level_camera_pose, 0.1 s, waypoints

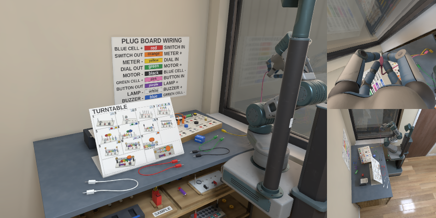R 579 217 1226, 3 66 75, -77 50 -40, 17, tips 0 -18 158, 18 0 157, 0 18 157, -18 0 157. Base. Camera 610, 1 33 94, 100 -2 0
R645554556503566575423550460017t500500500i500500500m500500500r500500500 B500500500

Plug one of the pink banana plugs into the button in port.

R645554557503567574423549459002m500484492r516500492
